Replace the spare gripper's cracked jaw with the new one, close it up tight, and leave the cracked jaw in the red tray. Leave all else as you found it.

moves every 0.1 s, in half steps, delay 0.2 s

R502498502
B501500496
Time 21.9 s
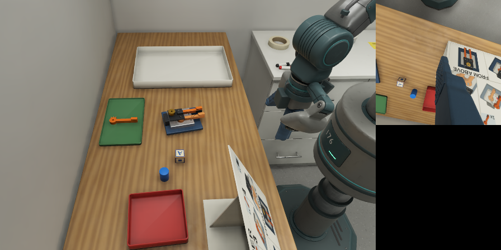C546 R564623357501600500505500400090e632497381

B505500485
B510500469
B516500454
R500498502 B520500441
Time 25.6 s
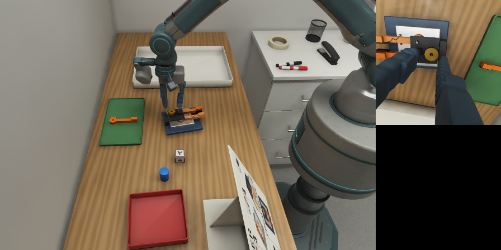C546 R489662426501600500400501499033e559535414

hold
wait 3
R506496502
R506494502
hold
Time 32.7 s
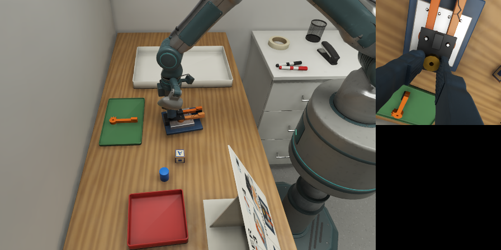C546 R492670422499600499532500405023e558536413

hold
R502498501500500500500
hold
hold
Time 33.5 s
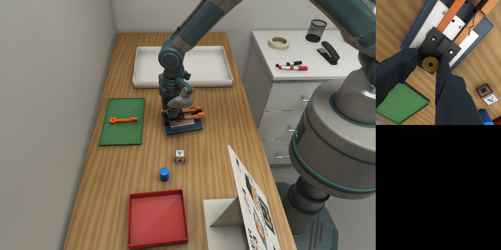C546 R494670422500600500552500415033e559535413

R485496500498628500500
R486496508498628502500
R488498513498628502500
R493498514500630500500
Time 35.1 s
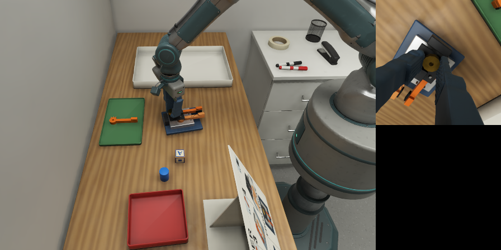C546 R491670428500600500446500584023e558538416

R499496502500492500500
R497496498500450500500
R492496495500404500500
R492496491500376500500
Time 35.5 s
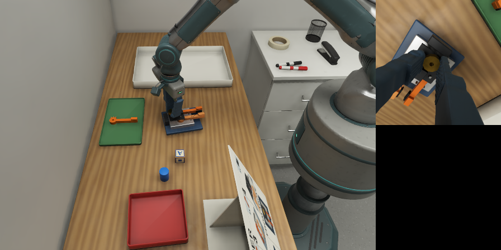C546 R491670428500600501443499582023e558538416

R493496488498370501500
R495496487499370503500
R499496486500372502500
R504496486500372500500
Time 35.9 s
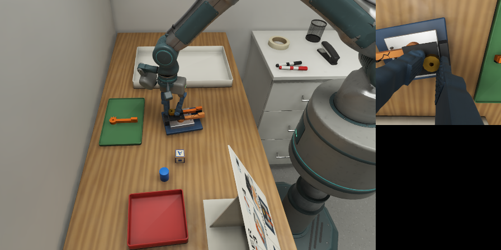C546 R490670426500600500401500512023e557539415

R507496487500372500500
R510496487500370500500
R513496490500370500500
R515496493502372499500
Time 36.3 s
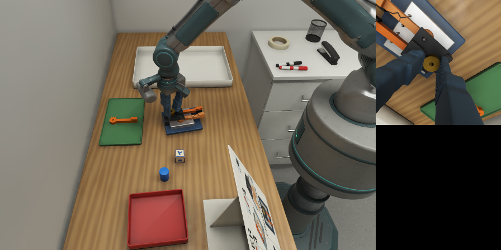C546 R490670424499600500428500430023e557538413

R515496495502372499500
R516496498502372500500
R516496502502380500515
R512496503502422498510
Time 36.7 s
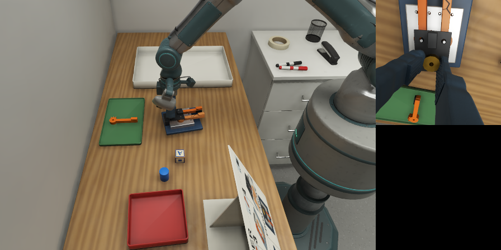C546 R492670422499600499510500401023e558537413

R508496501503468499500
hold
hold
R502498501500500500500
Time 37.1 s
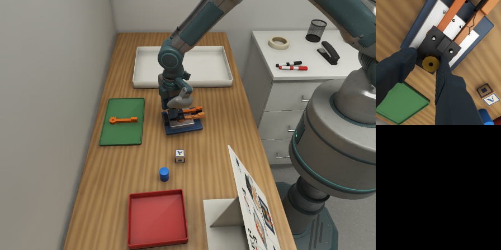C546 R493670422500600500554500416033e558536413

R502498501500508500500
R498496496500550500500
R493492493499596502500
R489494495499622502500
R487494503500628500500
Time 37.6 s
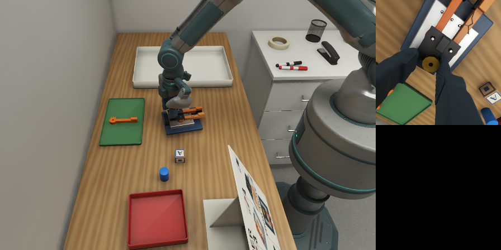C546 R493670422500600500543500410033e558536412

R486498508498630500500
R486496511498630502500
R493498514498628501500
R495496516500628500500
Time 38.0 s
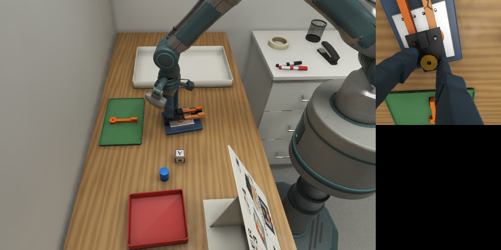C546 R490669422500600500458500409033e557537412

R499498517500628500500
R500496518499628502500
R506496518500628502500
R510498518500628502500
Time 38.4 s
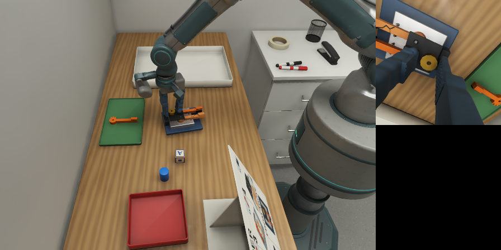C546 R488670425500600500403500476033e556539414

R515500511500628500500
R519502507500620500500
R515500503500580500500
hold
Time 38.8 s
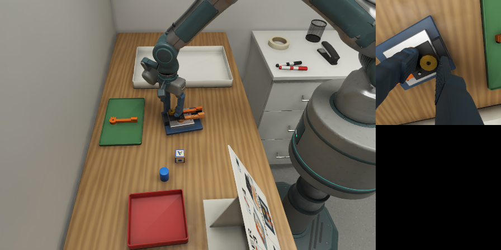C546 R490670428500600500420500561033e557538416

hold
hold
R502498501500500500481
hold
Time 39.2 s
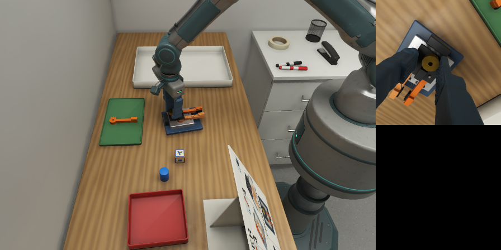C546 R491670428500600500446500584033e558538416

hold
hold
hold
hold
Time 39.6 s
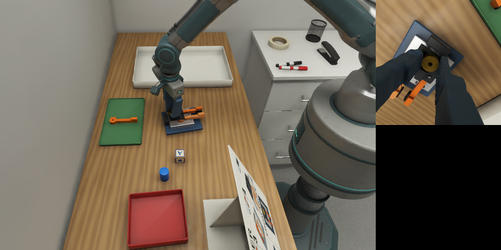C546 R491670428500600500447500584024e558538416

R498496499500472500500
R493496496500426500500
R493496493500388500500
R493496490500372500500
